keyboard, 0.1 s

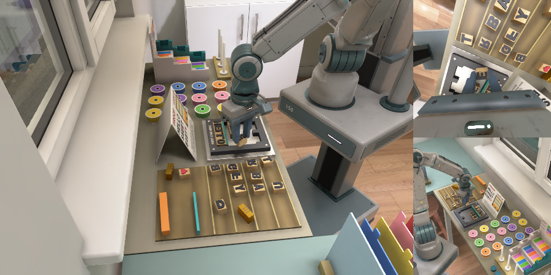R 85 565 661, 0 100 0, -82 0 -57, 27. Base. Camera 633, -1 65 76, 100 2 0

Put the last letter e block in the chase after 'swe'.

> a2 w12 e7 x8
